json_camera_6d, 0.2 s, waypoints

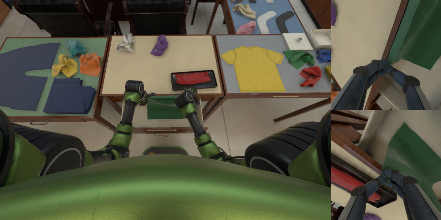R 147 -95 916, 0 2 100, -70 71 -2, 0, tips 0 -5 146, 12 3 148, -12 3 147. L -140 -93 915, 0 -20 98, 24 95 20, 0, tips 0 3 146, 12 -4 148, -12 -5 147. Base. Head 0 69. Camera 1638, 0 -36 -93
{"right": {"position": [0.147, -0.095, 0.916], "rotation": [0.711, 0.703, -0.014, -0.704, 0.710, -0.017], "gripper": 0.000, "thumb": [0.000, -0.005, 0.146], "index": [0.012, 0.003, 0.148], "middle": [-0.012, 0.003, 0.147]}, "left": {"position": [-0.140, -0.093, 0.915], "rotation": [0.970, -0.240, -0.045, 0.244, 0.950, 0.197], "gripper": 0.000, "thumb": [0.000, 0.003, 0.146], "index": [0.012, -0.004, 0.148], "middle": [-0.012, -0.005, 0.147]}, "base": [0.000, 0.000, 0.000], "head": [0.000, 1.198]}

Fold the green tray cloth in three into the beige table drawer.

{"right": {"position": [0.148, -0.091, 0.909], "rotation": [0.710, 0.704, -0.014, -0.704, 0.710, -0.017], "gripper": 0.000, "thumb": [0.000, 0.010, 0.138], "index": [0.012, -0.010, 0.141], "middle": [-0.012, -0.008, 0.142]}, "left": {"position": [-0.139, -0.088, 0.910], "rotation": [0.970, -0.240, -0.045, 0.244, 0.950, 0.197], "gripper": 0.000, "thumb": [0.000, -0.012, 0.138], "index": [0.012, 0.008, 0.141], "middle": [-0.012, 0.006, 0.142]}, "base": [0.000, 0.000, 0.000], "head": [0.001, 1.198]}
